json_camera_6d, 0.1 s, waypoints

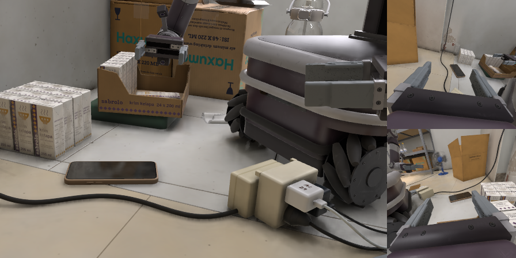R -82 -178 964, -6 40 -91, -99 -11 2, 94. L 156 -59 515, -96 -2 27, 26 -35 90, 94. Camera 348, 6 -94 -34
{"right": {"position": [-0.082, -0.178, 0.964], "rotation": [0.098, -0.908, -0.407, -0.993, -0.114, 0.016], "gripper": 0.094}, "left": {"position": [0.156, -0.059, 0.515], "rotation": [-0.081, -0.936, -0.342, 0.262, -0.351, 0.899], "gripper": 0.094}}

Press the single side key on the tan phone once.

{"right": {"position": [-0.082, -0.178, 0.964], "rotation": [0.098, -0.908, -0.407, -0.993, -0.114, 0.016], "gripper": 0.094}, "left": {"position": [0.156, -0.059, 0.515], "rotation": [-0.081, -0.936, -0.342, 0.262, -0.351, 0.899], "gripper": 0.094}}
